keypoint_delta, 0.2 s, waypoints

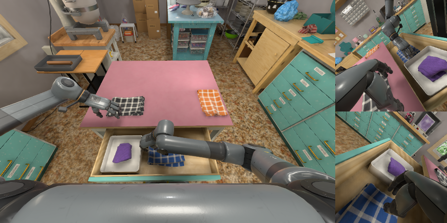R -97 640 200, 9 100 0, -100 9 -1, 32, tips 17 23 123, 26 71 124, 6 71 124, -15 71 121. L -322 514 342, 6 100 -1, -100 6 -1, 82, tips 17 2 124, 28 -96 125, 6 -96 125, -17 -96 121. Base. Head 0 54. Camera 696, 0 81 58, 100 0 0

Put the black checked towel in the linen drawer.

R502484500502500500493500501t500499500i500501500m500502500r500502500 L500500500496500500505500501t500500500i500499500m500500500r500500500 B500500500 E500499
